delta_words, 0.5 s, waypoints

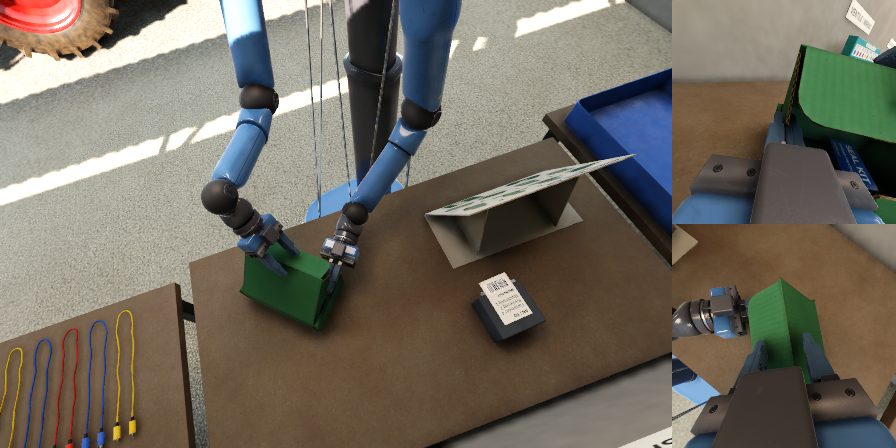R -202 720 266, 47 80 -37, -41 -17 -90, 52. L -113 812 224, -36 6 -93, -93 -4 36, 6. Base. Camera 1717, -10 89 45, 99 11 0

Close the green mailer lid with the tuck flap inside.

R left 6 down 22 near 11 cw 1 L up 1 near 1 tipaway 0 close 3 B500500500
